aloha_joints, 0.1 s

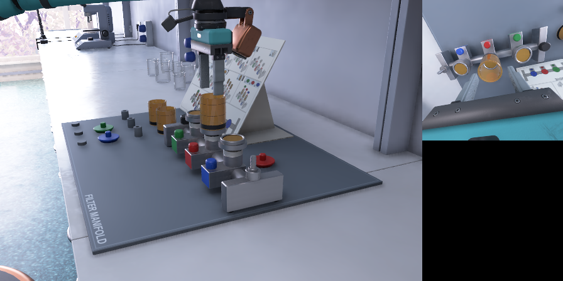R joints 19 10 77 0 92 -21, 724 -234 201, 0 0 -100, -2 100 0, 65. Base. Camera 410 -1029 391, 34 87 -35, 93 -37 -2
[0.339, 0.183, 1.339, -0.001, 1.611, -0.361, 0.59, 0.000, 0.000, 0.000]

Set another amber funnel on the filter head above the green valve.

[0.270, 0.153, 1.346, -0.001, 1.635, -0.292, 0.59, 0.000, 0.000, 0.000]
